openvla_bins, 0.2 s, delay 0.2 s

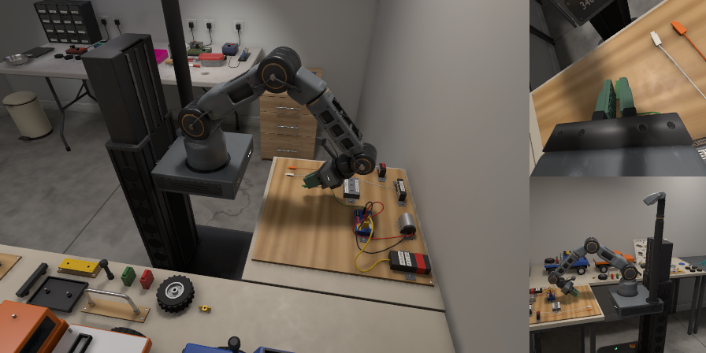R 145 15 1000, -72 35 61, 46 -42 78, 10. Base. Camera 707, -1 -78 -63

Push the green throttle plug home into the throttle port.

139 120 126 108 147 128 1 128 128 128
